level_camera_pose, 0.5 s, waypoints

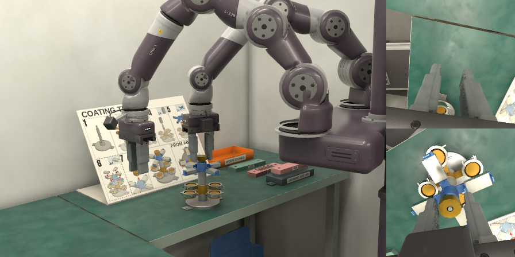R 14 374 1422, -1 100 0, -90 0 -43, 37. L -149 361 1273, 1 100 0, -66 1 75, 28. Base. Camera 519, -1 20 98, 100 3 0
R503594606499600500410500457037 L463590568501600500434501575028 B500500500

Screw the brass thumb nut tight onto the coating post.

R504594606499600500458499409000
